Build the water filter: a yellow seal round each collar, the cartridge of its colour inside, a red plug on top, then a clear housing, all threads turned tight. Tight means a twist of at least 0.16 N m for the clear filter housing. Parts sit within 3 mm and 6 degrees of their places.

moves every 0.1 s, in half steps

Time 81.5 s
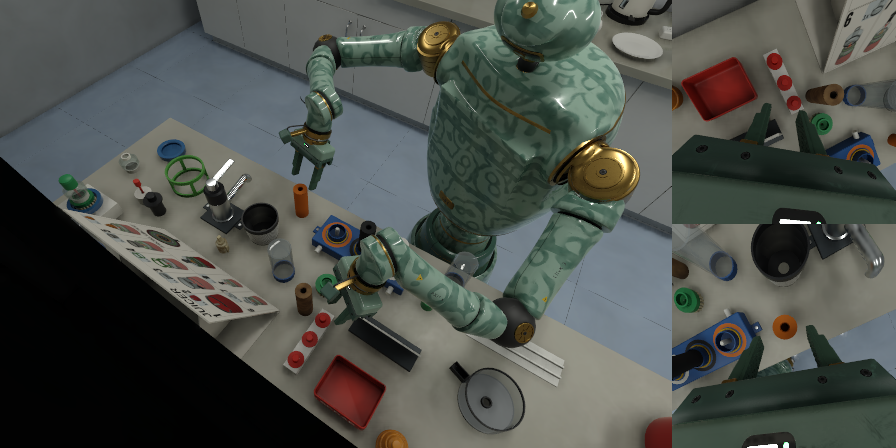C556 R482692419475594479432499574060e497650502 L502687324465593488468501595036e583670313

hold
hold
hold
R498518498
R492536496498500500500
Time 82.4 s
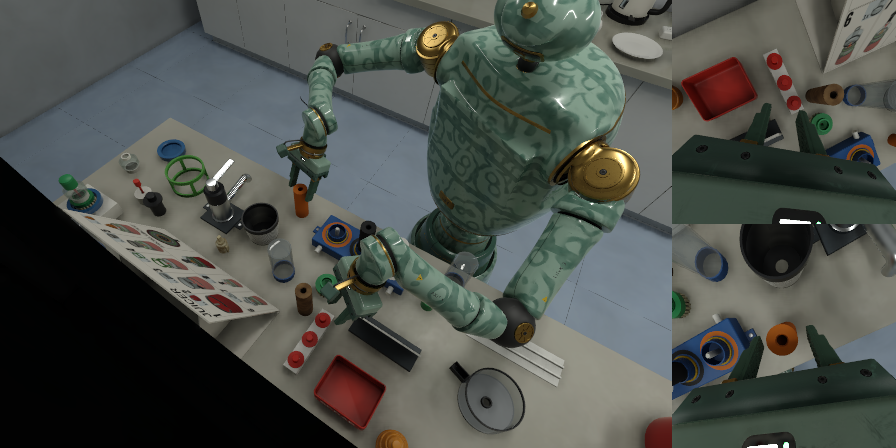C556 R479704417475594478433499574060e499656501 L502688324465593488468501595036e583670313

R494528494
R494520494
R498510498
hold
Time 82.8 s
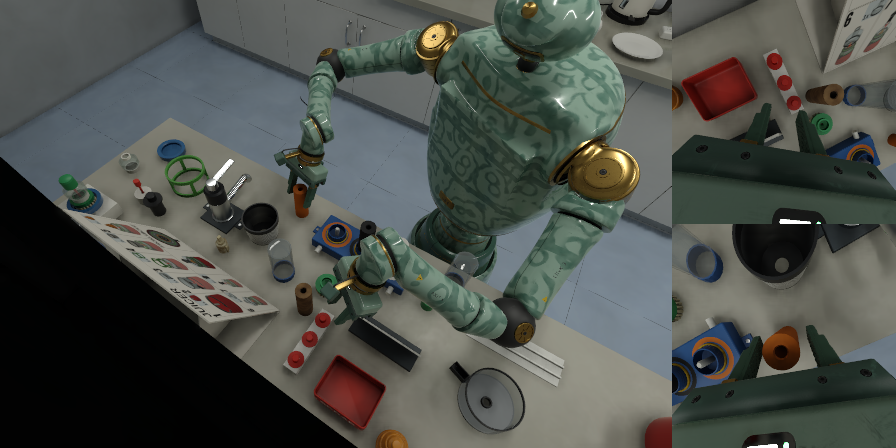C556 R478709416475594477433500574060e500659500 L502687324465593488468501595036e583670313

hold
R500498500500500500471
hold
R500500500
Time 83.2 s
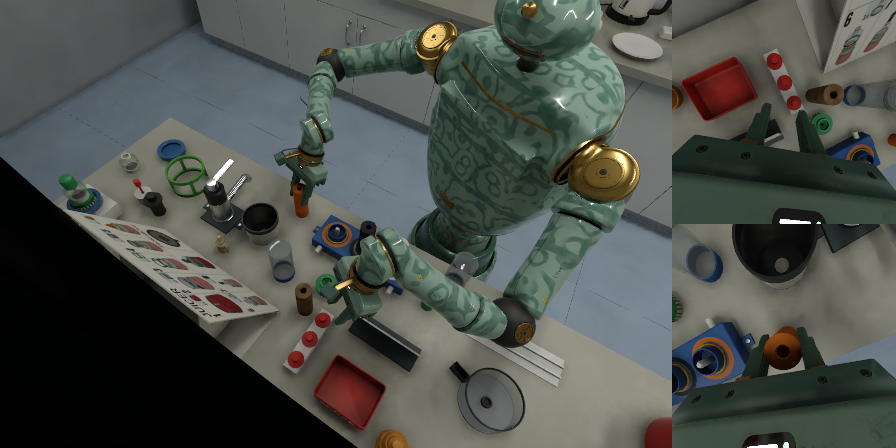C556 R478709416475594477433500574037e500659500 L502687324465593488468501595036e583670313

hold
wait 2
R504478498500500500490
R508456494500498500500
R522440481502494498500
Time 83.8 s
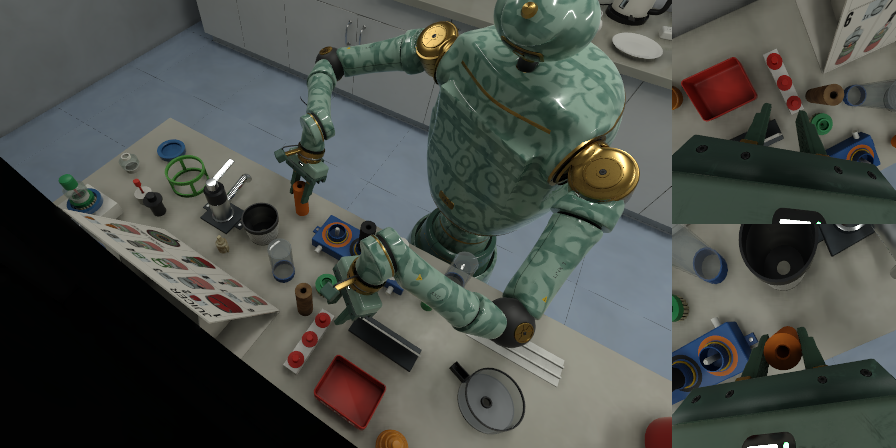C556 R478706416475594477432500574038e499657499 L502688324465593488468501595036e583670313

R537434467502492498500
R545432457502490498500
R551436451502490498500
R559456446502490500500
